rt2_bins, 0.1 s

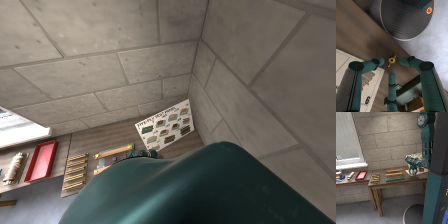R 272 -64 51, 0 0 -100, 20 98 0, 43, tips 0 -30 152, 26 15 152, -25 15 152. Base. Camera 83 -47 900, 41 -37 -83, -66 -75 0

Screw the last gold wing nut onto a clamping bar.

0 128 128 125 128 128 128 181 128 128 128 128 128 128 128 128 128 128 128 128
